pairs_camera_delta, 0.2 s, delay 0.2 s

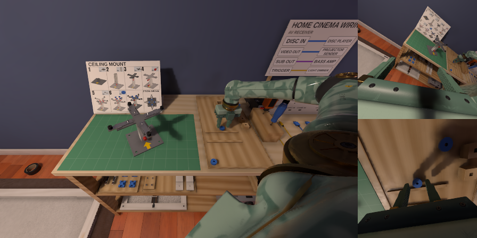R 232 32 695, 0 74 68, 100 -5 5, 40. L -420 260 35, 1 -23 97, 93 -35 -9, 110. Base. Head -40 43. Camera 532, 0 -74 -68

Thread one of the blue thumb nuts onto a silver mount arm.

R: position x=+0 y=+11 z=+11 rotation rx=+0.1 ry=+0.0 rz=+0.0 | L: position x=+0 y=+0 z=+0 | base forward=+0 left=+0 turn_left=+0.0
